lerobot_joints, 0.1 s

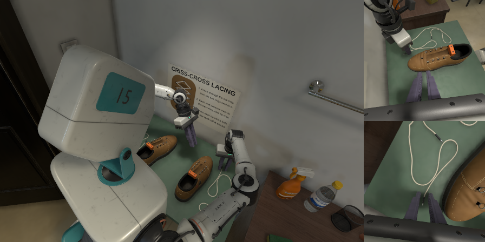R joints 89 11 -105 51 -81 79 3, 598 -112 18, 0 0 -100, -59 81 0, 24. L joints 109 33 -110 90 -55 59 142, 504 49 157, 1 -47 -88, -100 -9 4, 13. Torso joints 299. Base. Camera -52 -315 924, 56 46 -68, 70 -71 9
{"right_j1.pos": 89.4, "right_j2.pos": 11.1, "right_j3.pos": -104.5, "right_j4.pos": 51.1, "right_j5.pos": -81.2, "right_j6.pos": 78.5, "right_j7.pos": 3.3, "right_grip.pos": 18, "left_j1.pos": 108.9, "left_j2.pos": 33.3, "left_j3.pos": -109.6, "left_j4.pos": 89.9, "left_j5.pos": -54.9, "left_j6.pos": 59.4, "left_j7.pos": 141.8, "left_grip.pos": 10, "t1.pos": 299.0, "forward.pos": 0.0, "left.pos": 0.0, "turn_left.pos": 0.0}

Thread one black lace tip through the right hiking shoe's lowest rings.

{"right_j1.pos": 88.9, "right_j2.pos": 10.9, "right_j3.pos": -104.6, "right_j4.pos": 50.5, "right_j5.pos": -81.3, "right_j6.pos": 78.2, "right_j7.pos": 3.0, "right_grip.pos": 18, "left_j1.pos": 108.9, "left_j2.pos": 33.3, "left_j3.pos": -109.7, "left_j4.pos": 89.9, "left_j5.pos": -54.9, "left_j6.pos": 59.4, "left_j7.pos": 141.8, "left_grip.pos": 10, "t1.pos": 299.0, "forward.pos": 0.0, "left.pos": 0.0, "turn_left.pos": 0.0}
